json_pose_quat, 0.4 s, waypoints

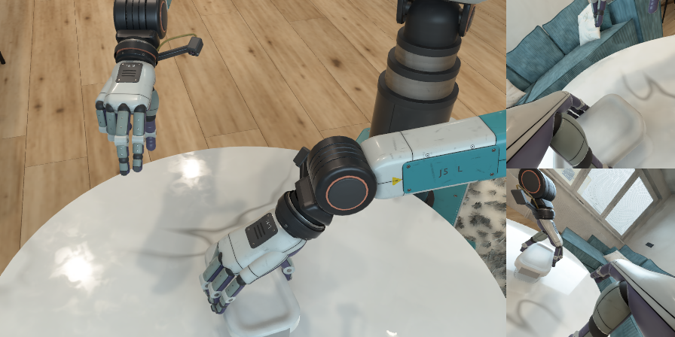R 530 -288 609, 31 17 -94, 85 39 35, 93, tips 15 -10 122, 24 103 119, 6 105 123, -9 31 79, -18 32 70. L 597 -73 511, -2 -5 -100, -69 72 -2, 93, tips 15 10 121, 21 -99 120, 4 -96 123, -12 -95 119, -28 -93 102. Camera 996 154 1097, -68 -37 -64, -48 88 0
{"right": {"position": [0.530, -0.288, 0.609], "rotation": [0.085, 0.530, 0.829, 0.158], "gripper": 0.093, "thumb": [0.015, -0.010, 0.122], "index": [0.024, 0.103, 0.119], "middle": [0.006, 0.105, 0.123], "ring": [-0.009, 0.031, 0.079], "little": [-0.018, 0.032, 0.070]}, "left": {"position": [0.597, -0.073, 0.511], "rotation": [0.020, 0.372, -0.928, 0.016], "gripper": 0.093, "thumb": [0.015, 0.010, 0.121], "index": [0.021, -0.099, 0.120], "middle": [0.004, -0.096, 0.123], "ring": [-0.012, -0.095, 0.119], "little": [-0.028, -0.093, 0.102]}}

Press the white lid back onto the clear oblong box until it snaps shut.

{"right": {"position": [0.531, -0.288, 0.609], "thumb": [0.015, -0.009, 0.122], "ring": [-0.009, 0.031, 0.078]}, "left": {"position": [0.596, -0.073, 0.511], "rotation": [0.019, 0.372, -0.928, 0.019], "thumb": [0.015, 0.011, 0.120], "index": [0.021, -0.100, 0.120], "middle": [0.005, -0.096, 0.123], "ring": [-0.012, -0.097, 0.119], "little": [-0.028, -0.094, 0.102]}}
